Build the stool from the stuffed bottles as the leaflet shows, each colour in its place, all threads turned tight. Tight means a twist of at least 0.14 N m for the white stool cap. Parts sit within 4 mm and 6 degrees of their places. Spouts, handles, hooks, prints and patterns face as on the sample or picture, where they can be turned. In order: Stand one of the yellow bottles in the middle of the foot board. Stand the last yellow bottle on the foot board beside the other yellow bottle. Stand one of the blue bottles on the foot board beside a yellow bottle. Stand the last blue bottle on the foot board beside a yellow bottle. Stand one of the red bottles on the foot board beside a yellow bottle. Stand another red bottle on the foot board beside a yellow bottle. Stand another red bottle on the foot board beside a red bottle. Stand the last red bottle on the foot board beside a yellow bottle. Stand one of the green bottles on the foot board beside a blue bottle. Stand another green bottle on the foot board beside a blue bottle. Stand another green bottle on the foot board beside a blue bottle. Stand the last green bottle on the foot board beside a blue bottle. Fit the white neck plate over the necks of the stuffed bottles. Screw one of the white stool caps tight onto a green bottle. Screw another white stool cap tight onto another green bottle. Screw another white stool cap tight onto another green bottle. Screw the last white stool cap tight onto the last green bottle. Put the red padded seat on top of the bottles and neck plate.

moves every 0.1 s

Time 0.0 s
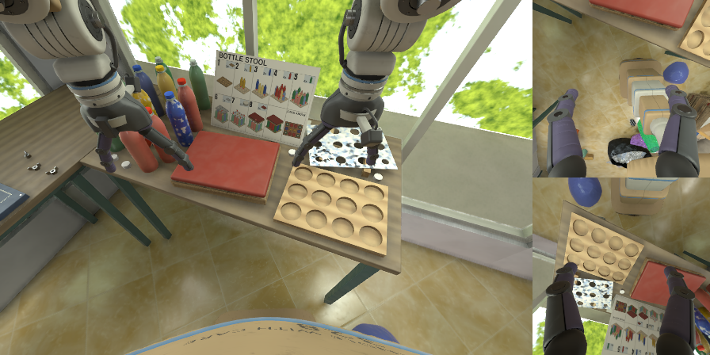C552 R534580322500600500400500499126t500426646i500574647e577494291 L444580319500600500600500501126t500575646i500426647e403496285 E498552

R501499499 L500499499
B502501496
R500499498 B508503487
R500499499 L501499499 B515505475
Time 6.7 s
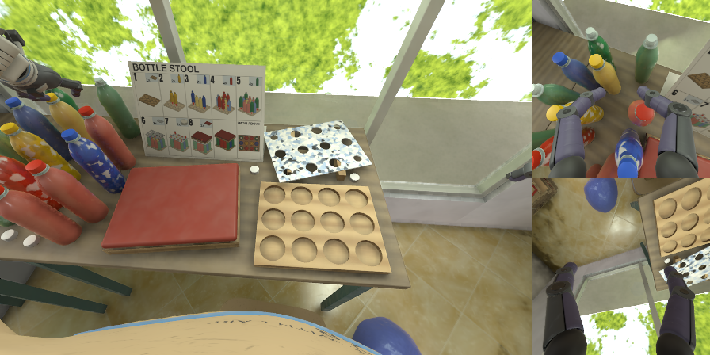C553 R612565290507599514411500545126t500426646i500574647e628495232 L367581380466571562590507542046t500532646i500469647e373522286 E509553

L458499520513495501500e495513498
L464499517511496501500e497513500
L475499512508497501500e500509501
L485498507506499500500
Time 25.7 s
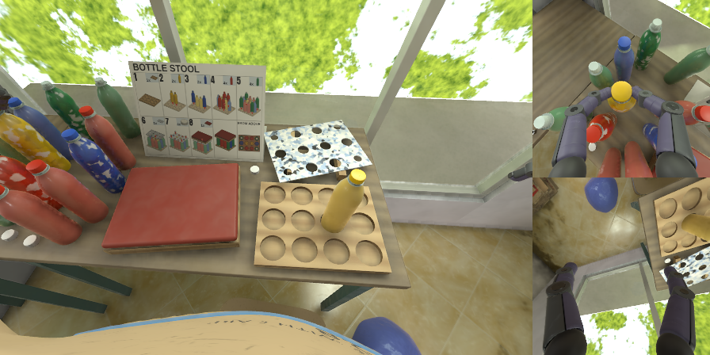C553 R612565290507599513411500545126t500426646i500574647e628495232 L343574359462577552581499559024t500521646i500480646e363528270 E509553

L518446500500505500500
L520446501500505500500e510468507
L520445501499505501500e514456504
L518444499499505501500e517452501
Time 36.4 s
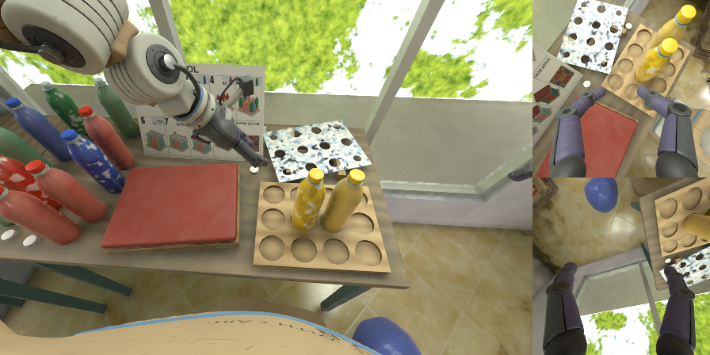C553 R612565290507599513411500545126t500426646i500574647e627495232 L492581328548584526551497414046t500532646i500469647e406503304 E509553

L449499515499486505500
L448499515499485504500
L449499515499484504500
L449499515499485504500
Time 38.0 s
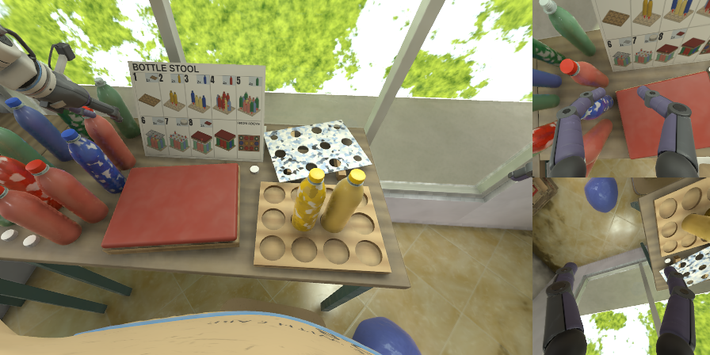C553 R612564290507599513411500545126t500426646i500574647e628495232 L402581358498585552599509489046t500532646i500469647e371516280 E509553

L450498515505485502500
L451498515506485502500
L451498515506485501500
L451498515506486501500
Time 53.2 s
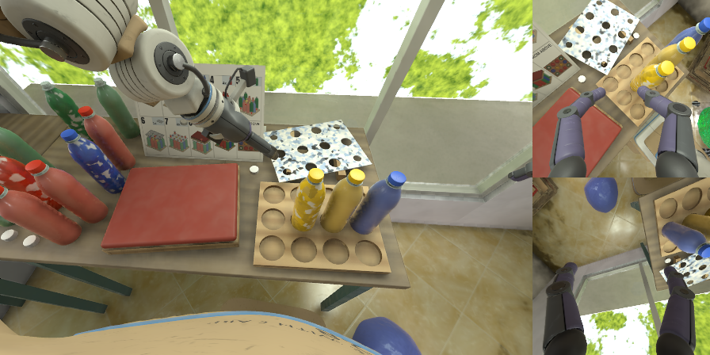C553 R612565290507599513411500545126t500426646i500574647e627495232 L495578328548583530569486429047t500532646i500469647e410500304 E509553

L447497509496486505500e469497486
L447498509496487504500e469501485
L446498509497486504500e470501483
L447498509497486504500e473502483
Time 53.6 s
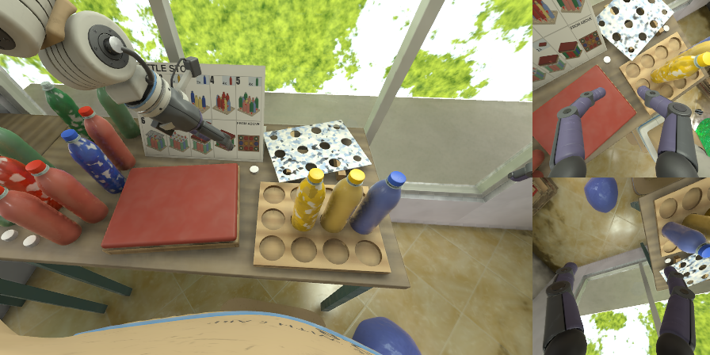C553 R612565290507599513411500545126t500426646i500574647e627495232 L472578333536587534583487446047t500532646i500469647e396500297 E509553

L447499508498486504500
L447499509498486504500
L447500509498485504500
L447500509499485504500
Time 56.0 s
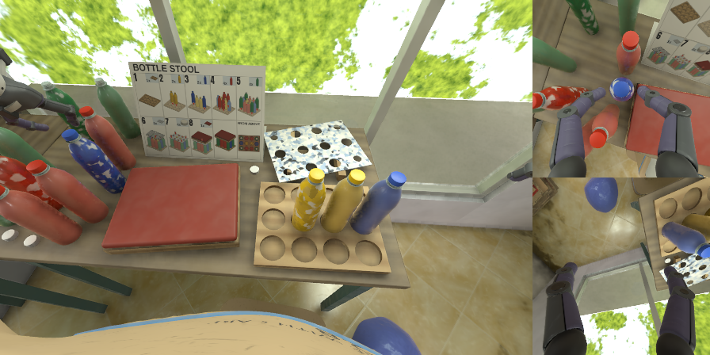C553 R612565290507599513411500545126t500426646i500574647e628495232 L382582351487589545596500527047t500532646i500469647e366519273 E509553

L500519502t500495500i500506500e499510503
L499516502501500500500e499511503
L499511500t500495500i500506500e499507501
L500504499t500495500i500506500e501503503
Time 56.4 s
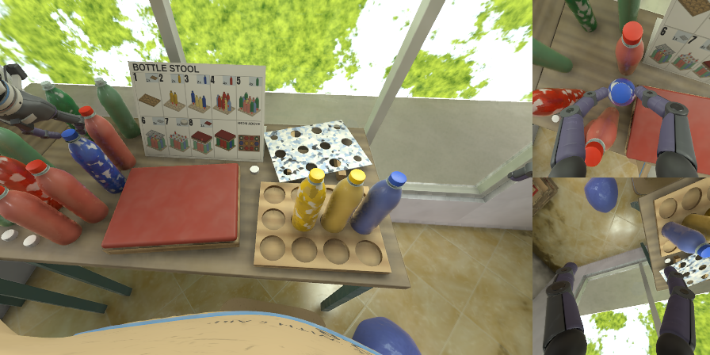C553 R612565290507599513411500545126t500426646i500574647e628495232 L381590352487588545596500527036t500527646i500474647e366523274 E509553

Lt500495500i500506500
Lt500495500i500506500
L501498499t500495500i500506499
Lt500498499
Lt500493498i500512496
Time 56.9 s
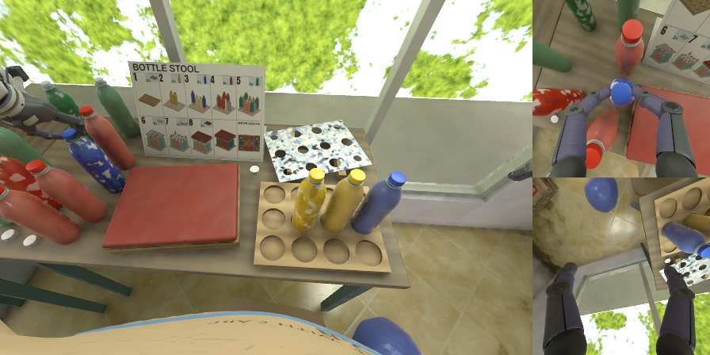C553 R612565290507599513411500545126t500426646i500574647e628495232 L381590352487588545596500527027t500522646i500479647e366523274 E509553

Lt500488495i500520492
Lt500486495i500522491
Lt500485495
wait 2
Lt500486495
L501498499
L502498499
hold
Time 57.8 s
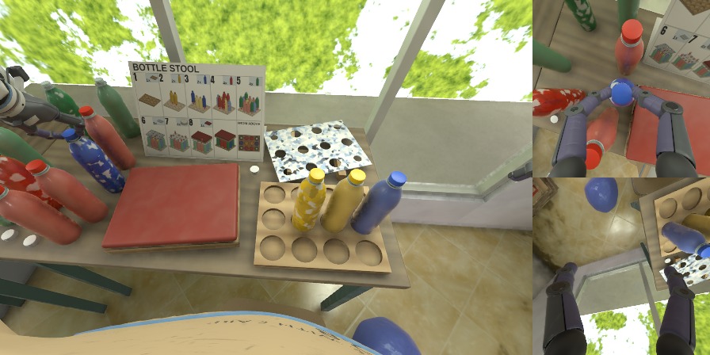C553 R612565290507599513411500545126t500426646i500574647e628495232 L382590353488588545596500527024t500521646i500480646e366523274 E509553

hold
hold
L501494498
L501488498
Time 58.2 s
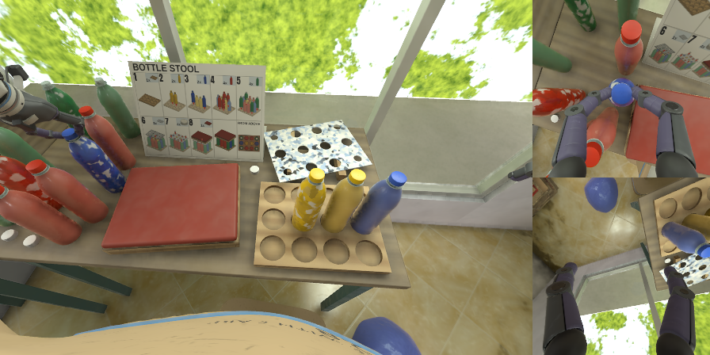C553 R612565290507599513411500545126t500426646i500574647e628495232 L382589352487588545596500527024t500521646i500480646e366523274 E509553

L501478499
L503469499
L509465497
L516465494500501501500
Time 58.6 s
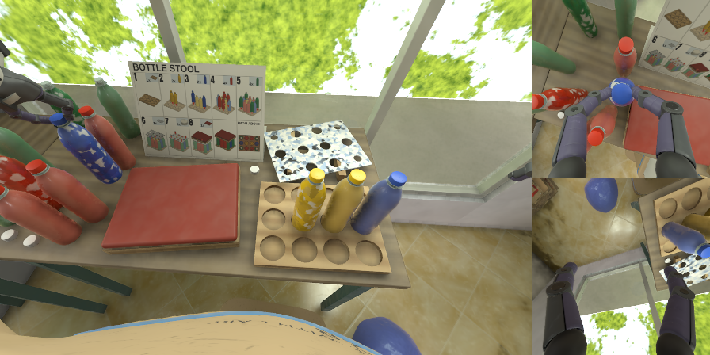C553 R612565290507599513411500545126t500426646i500574647e628495232 L384577352488588546596500527024t500521646i500480646e367519275 E509553

L525471492500508501500
L534479490500515500500e504488500
L542489488500517500500e504489501
L548495486500518500500e506491505
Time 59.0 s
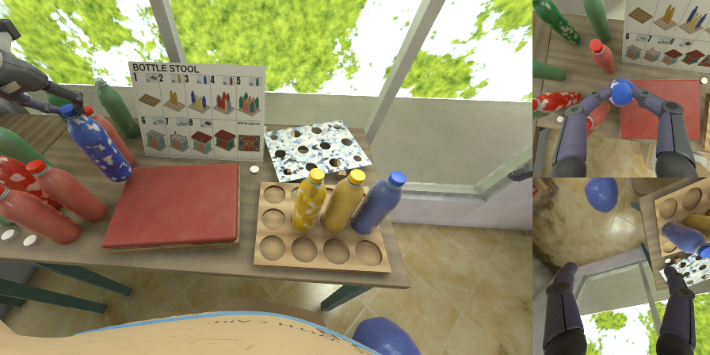C553 R612565290507599513411500545126t500426646i500574647e628495232 L400570348496588548600501506024t500521646i500481646e369514275 E509553

L551498486499518499500e507491507
L552499486499518499500e509490509
L551499486500518499500e511488510
L550498486500518499500
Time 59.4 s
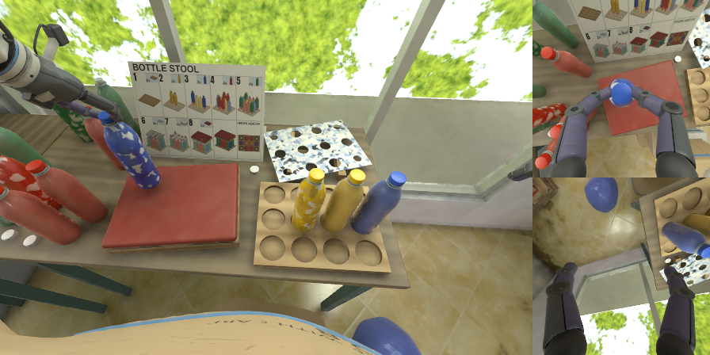C553 R612565290507599513411500545126t500426646i500574647e628495232 L422570342509588547598501479024t500521646i500481646e372509278 E509553

L552499485499519499500
L552499485499519499500
L551499486500518499500
L551498486500518499500e523486516
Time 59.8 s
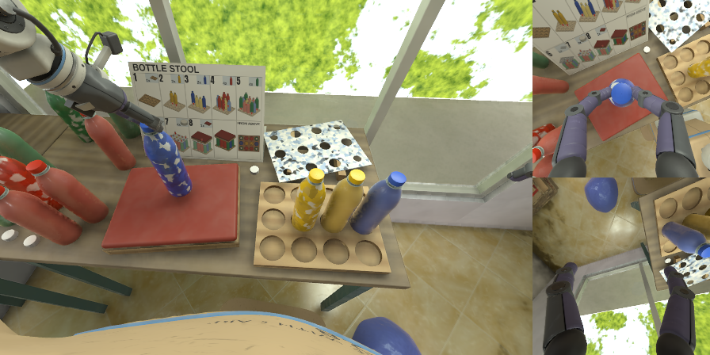C553 R612565290507599513411500545126t500426646i500574647e628495232 L445570335521588542588501453024t500521646i500481646e380504285 E509553

L550498487500518499500e525486516
L551498486500519499500e528488517
L552499486500519499500
L551498487499518499500
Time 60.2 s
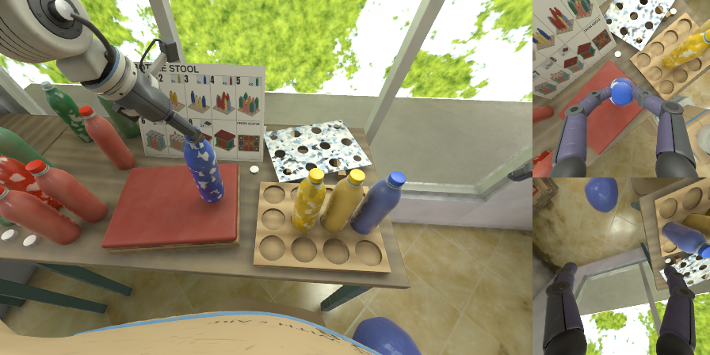C553 R612565290507599513411500545126t500426646i500574647e627495232 L468570329532588534572501431024t500521646i500481646e392497292 E509553

L551498486499518499500
L550499487500518499500
L550500487500518499500e536497515
L549502487500518499500e537498514
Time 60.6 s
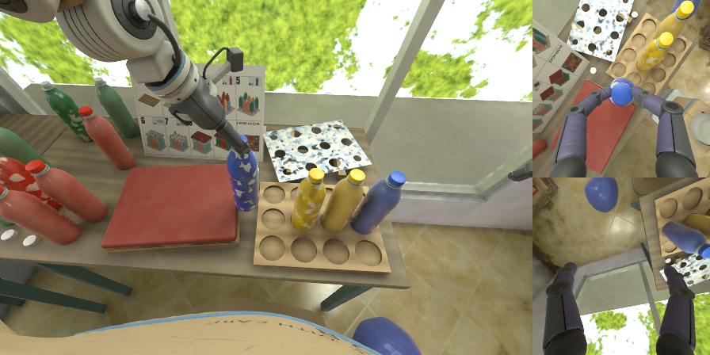C553 R612565290507599513411500545126t500426646i500574647e627495232 L490571323539589524551500414024t500521646i500481646e408495299 E509553

L544507488500517499500e535504514
L539513490501515499500
L524519493501509499500
L511523496
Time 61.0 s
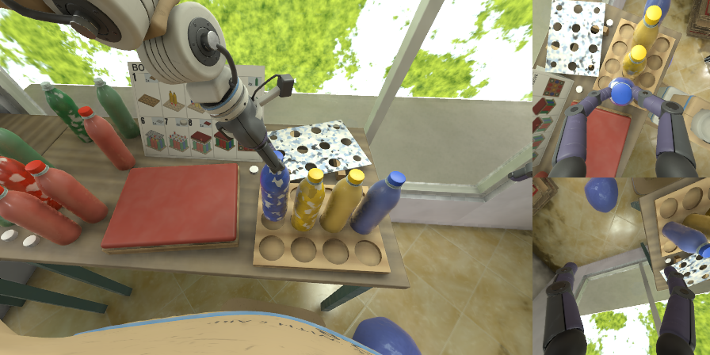C553 R612565290507599513411500545126t500426646i500574647e627495232 L505578319543589517535501406024t500521646i500481646e421498305 E509553

L502518499
L499511499500500499500
L498505499
hold
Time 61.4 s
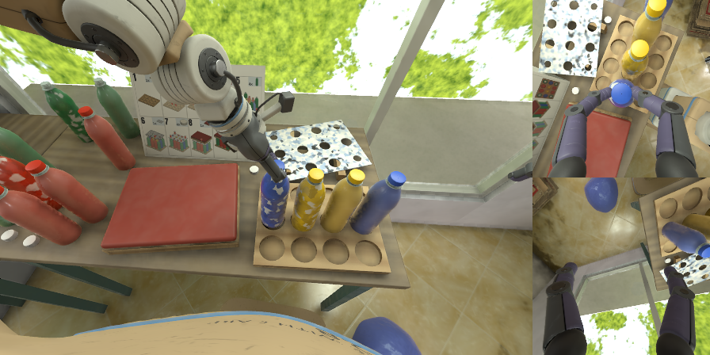C553 R612565290507599513411500545126t500426646i500574647e627495231 L505583319544588516534500406024t500521646i500481646e423502307 E509553

L498498499
hold
hold
hold
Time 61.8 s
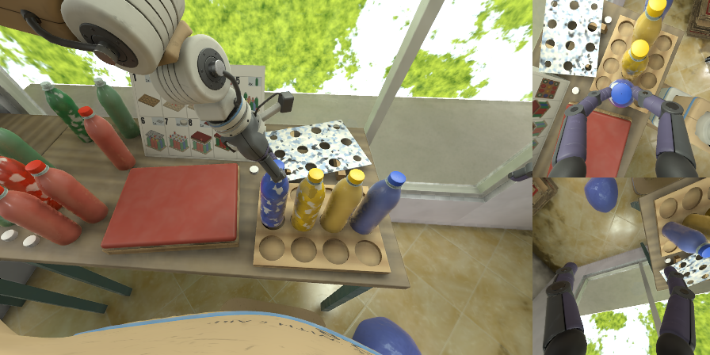C553 R612565290507599513411500545126t500426646i500574647e627495232 L505583319544588516534500406024t500521646i500481646e423502307 E509553

L498498499
L497499499
L497499499
hold
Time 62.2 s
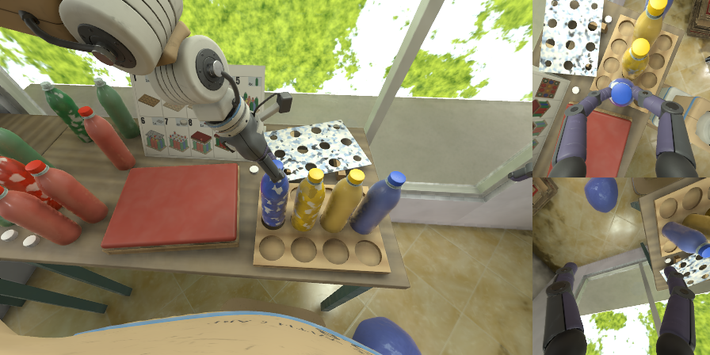C553 R612565290507599513411500545126t500426646i500574647e627495232 L505583319544588517535500406024t500521646i500481646e422502307 E509553

hold
L500500499
L501503499
L500504498
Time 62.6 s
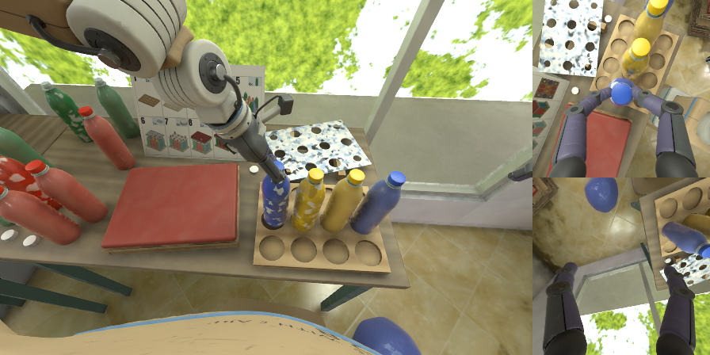C553 R612565290507599513411500545126t500426646i500574647e627495232 L505584319544588517535500406024t500521646i500481646e423502308 E509553

L499505498
L499505498
L499505499
L499505499
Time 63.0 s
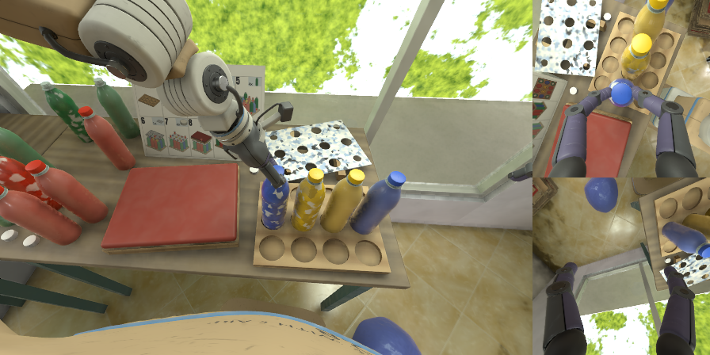C553 R612565290507599513411500545126t500426646i500574647e627495232 L505587319544588517534500406024t500521646i500481646e424504309 E509553

L499504499
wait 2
L498500499t500489496i500516494
Lt500496499i500506499
Lt500501500i500499500
Lt500503500i500497500
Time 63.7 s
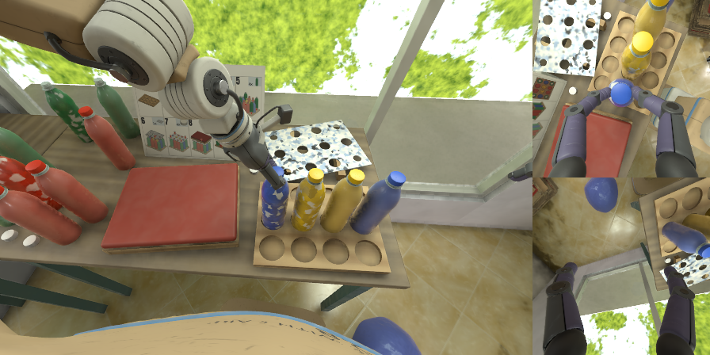C553 R612565290507599513411500545126t500426646i500574647e627495232 L505588319544588517535500406026t500522646i500479647e424505309 E509553

Lt500505500i500496500
Lt500507500i500493499
Lt500504500
Li500497500
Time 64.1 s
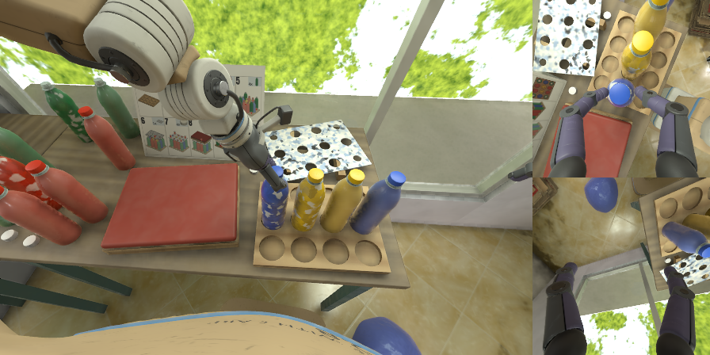C553 R612565290507599513411500545126t500426646i500574647e627495232 L505589319544588516535500406039t500528646i500473646e424505309 E509553

L499498499t500504500i500496500
L498493499
L496486499t500503500i500497500
L486482502499496501500
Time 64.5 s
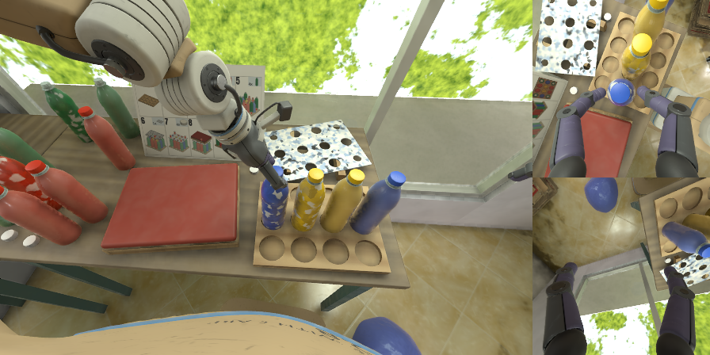C553 R612565290507599513411500545126t500426646i500574647e627495232 L505586319544588517535500406046t500532646i500469646e423504308 E509553

L475482507499492502500
L464488512498488502500
L455494517498484503500e473494490
L452498520498482504500e474496490
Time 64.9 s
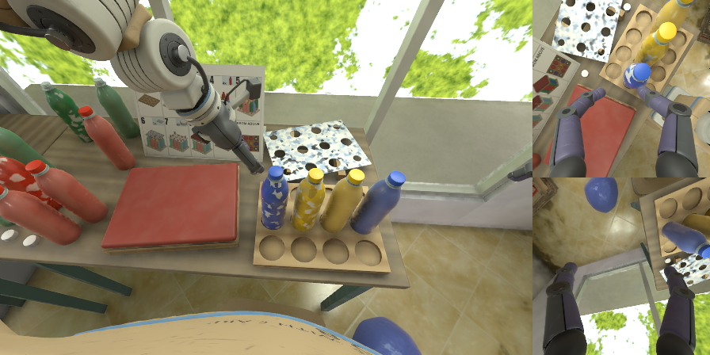C553 R612565290507599513411500545126t500426646i500574647e627495232 L490581325538590522551499414047t500532646i500469646e412500304 E509553

L451499520498482503500e474500490
L451499519499482503500
L450498519500482503500
L452498519500482503500
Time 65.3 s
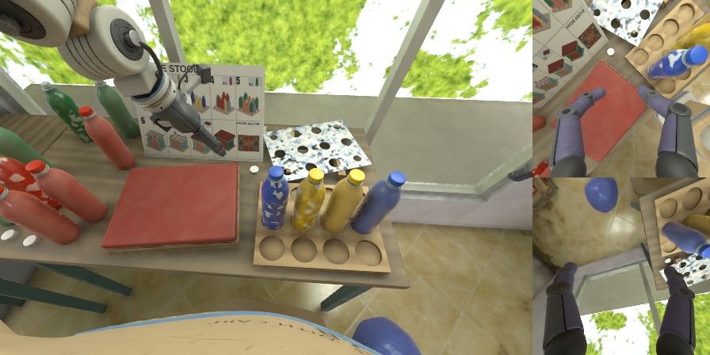C553 R612565290507599513411500545126t500426646i500574647e627495232 L469581334527592529572500431047t500532646i500469646e400501299 E509553

L451498520500482502500
L452499519501482502500
L452499519502482502500e484503490
L453498519502482502500
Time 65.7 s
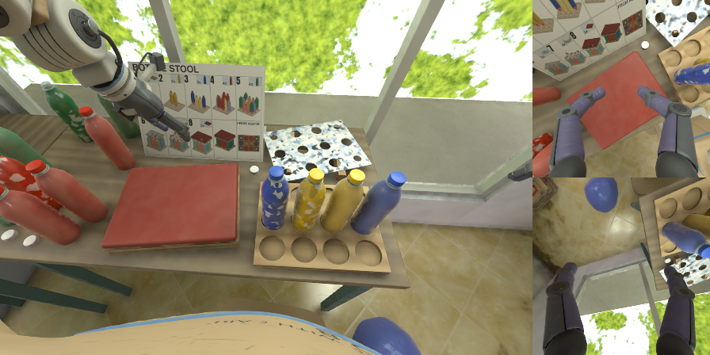C553 R612565290507599513411500545126t500426646i500574647e628495232 L447581344516592535588502453047t500532646i500469646e390503294 E509553

L452498520502482501500
L453498520503482501500
L452498519504482501500
L452498519504482501500
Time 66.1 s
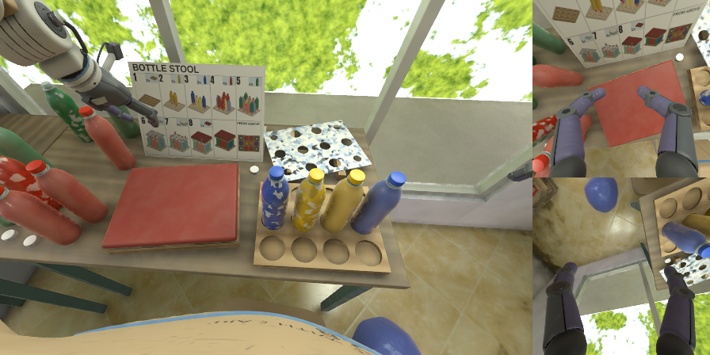C553 R612565290507599513411500545126t500426646i500574647e628495232 L426581354505591541598504479047t500532646i500469646e383507290 E509553

L452499519504482501500
L452499519505482500500e493505495
L453498520506482500500e494506496
L454497519506483500500e494512499
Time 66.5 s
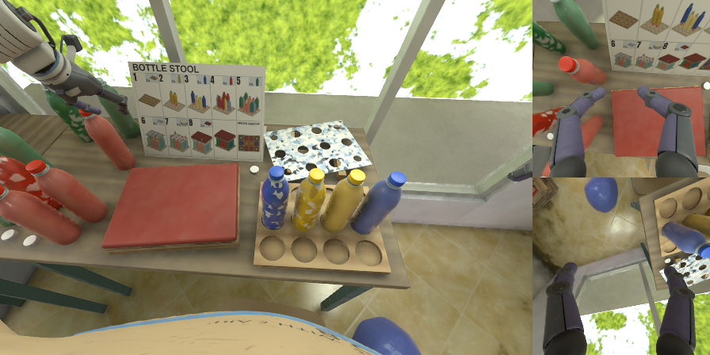C553 R612565290507599513411500545126t500426646i500574647e628495232 L405580363493588547600504507047t500532646i500469646e378510288 E509553

L453498519506483500500e494513500
L456499518506484500500e496511501
L462498516506486500500e497512502
L473498511505490500500
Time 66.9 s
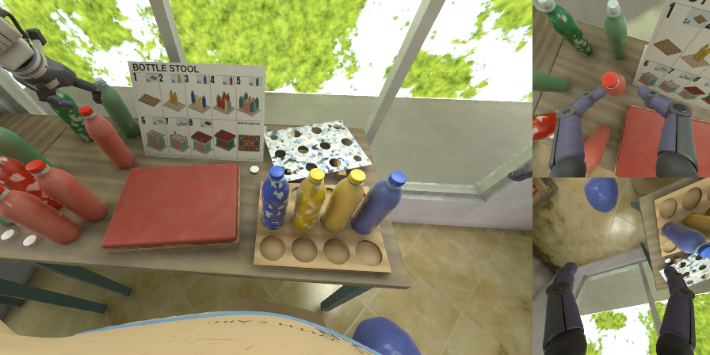C553 R612565290507599513411500545126t500426646i500574647e628495232 L385580372483584551595501530047t500532646i500469646e376516287 E509553

L484498506504494500500
L493498502
hold
hold
hold
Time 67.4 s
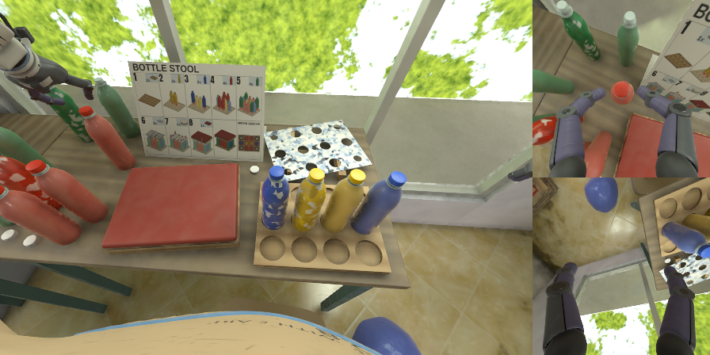C553 R612565290507599513411500545126t500426646i500574647e628495232 L381580374480583552594500535047t500532646i500469646e375517287 E509553

hold
hold
L503498499
hold
hold
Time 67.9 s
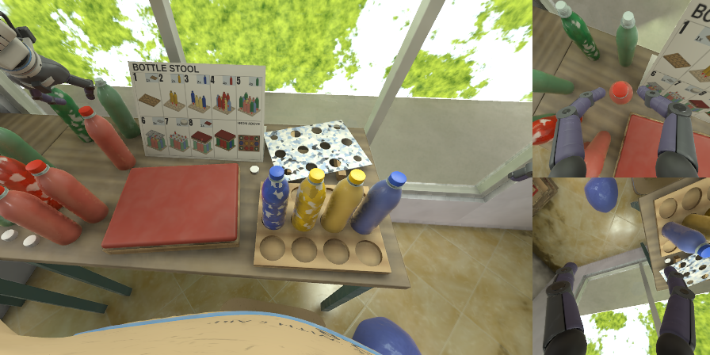C553 R612565290507599513411500545126t500426646i500574647e628495232 L381580374480583553594500535047t500532646i500469646e376517287 E509553

hold
L500504499
L499510500
L498516502
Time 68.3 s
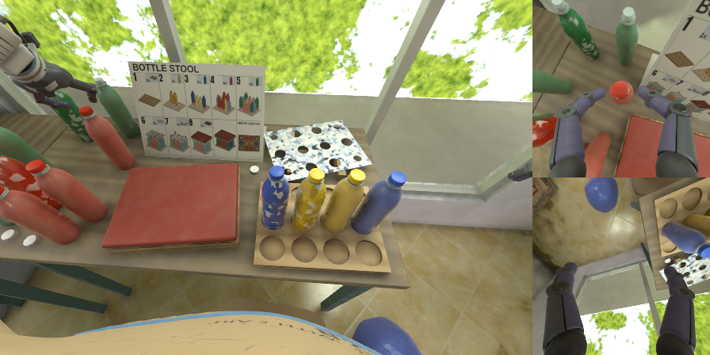C553 R612565290507599513411500545126t500426646i500574647e628495232 L381583374480583552594500535047t500532646i500469646e375518288 E509553

L498519502t500495500i500504500
L499516501
L499510501i500505500
L500505500t500496500i500504500
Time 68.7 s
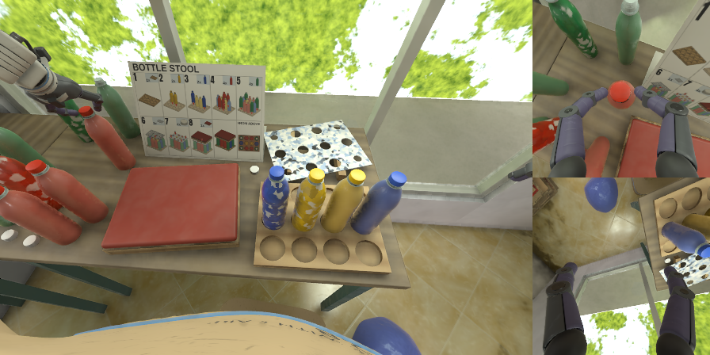C553 R612565290507599513411500545126t500426646i500574647e628495232 L380590375480583552594500535038t500527646i500473646e376521289 E509553

Lt500496500i500504500
Lt500496500i500504500
Lt500496500i500504500
Lt500496500i500504500
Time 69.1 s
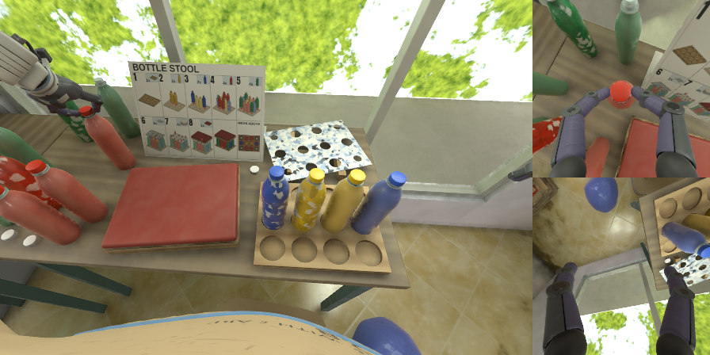C553 R612565290507599513411500545126t500426646i500574647e628495232 L380591375480583553594500535028t500522646i500477647e376521289 E509553

Lt500496500i500501500
Lt500498499i500504499
Lt500494498i500513496
Lt500489496i500521493
Lt500487495i500521492
L500497498t500486495
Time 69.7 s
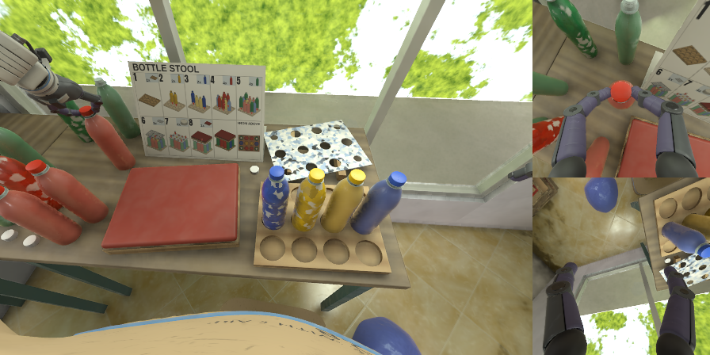C553 R612565290507599513411500545126t500426646i500574647e628495232 L380591375480583553594500535025t500521646i500479646e376521289 E509553

L500493498500499500500t500485495
L501487499
L502478499t500486495
L504469498500501500500
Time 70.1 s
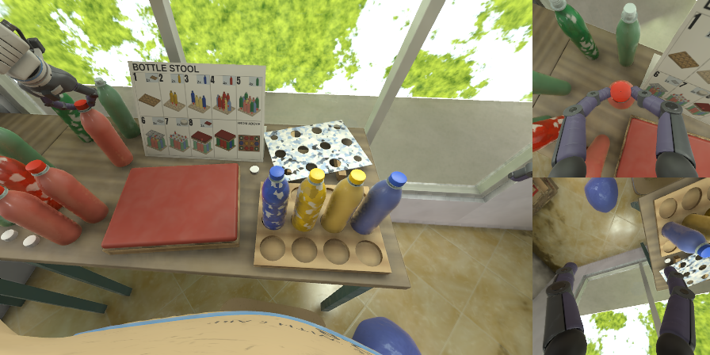C553 R612565290507599513411500545126t500426646i500574647e628495231 L381584375480583552593500536024t500520646i500479646e376519289 E509553

L514463495500504500500
L526463493500507500500
L538471490500511500500
L545482488499513500500
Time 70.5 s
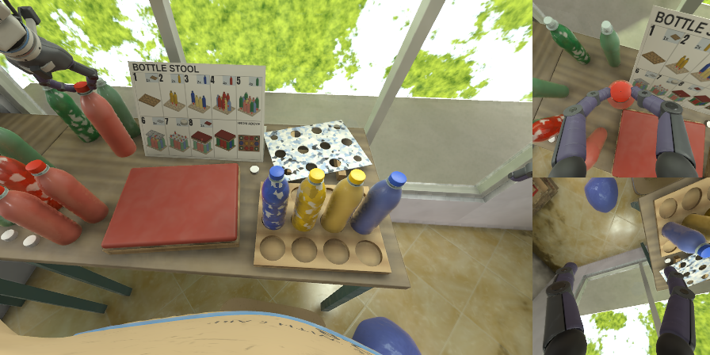C553 R612565290507599513411500545126t500426646i500574647e628495232 L394571372487583555597500523024t500520646i500479646e377514288 E509553

L549491488499514500500
L550496488500515500500
L551498487500516500500
L552498487500516499500
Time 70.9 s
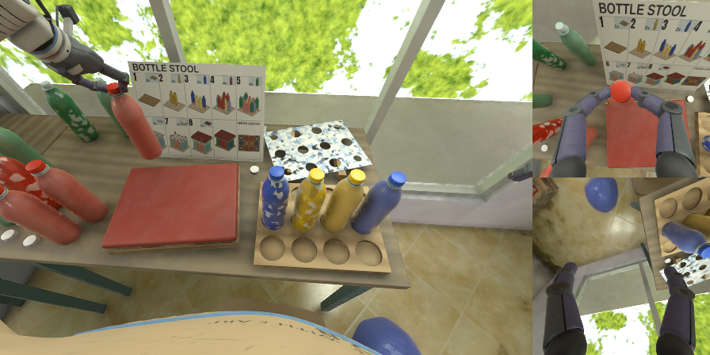C553 R612565290507599513411500545126t500426646i500574647e628495232 L416570367499583556600501500024t500520646i500479646e379511289 E509553

L552498488500516499500e512493509
L551499488499516499500e515491510
L551498487499515500500e517492512
L551498487500515500500e518493513
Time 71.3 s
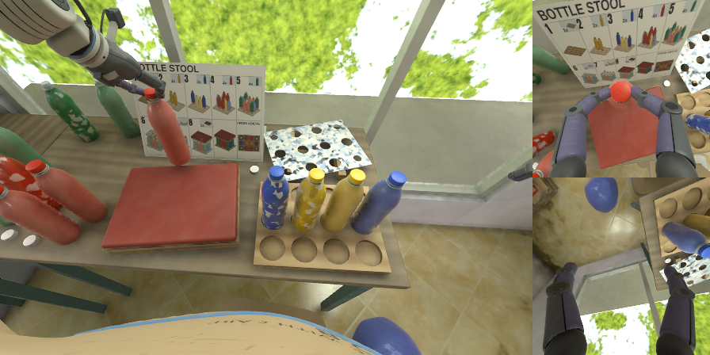C553 R612565290507599513411500545126t500426646i500574647e627495232 L439570362512583554597501477024t500520646i500479646e385508293 E509553

L552498488500516499500e519494513
L552498488500516499500e521494513
L551498487500515499500
L551498487500515499500
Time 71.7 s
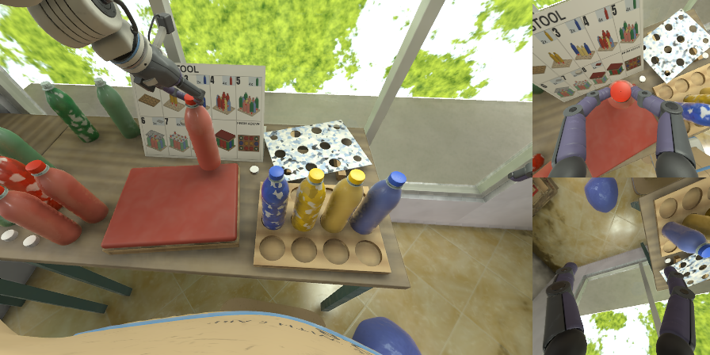C553 R612565290507599513411500545126t500426646i500574647e627495232 L463570356525583550589500455024t500520646i500479646e395505299 E509553

L551498488500516500500
L549498489500516500500
L551498488500516499500
L552497488500515499500
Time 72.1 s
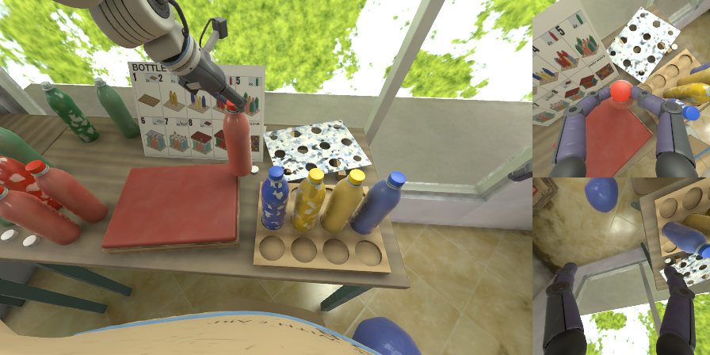C553 R612565290507599513411500545126t500426646i500574647e627495231 L486570351536583542576500435024t500520646i500479646e408504305 E509553

L550497488500515499500e533498509
L550498488500516499500e533498507
L549498488500515499500
L549498488501515499500
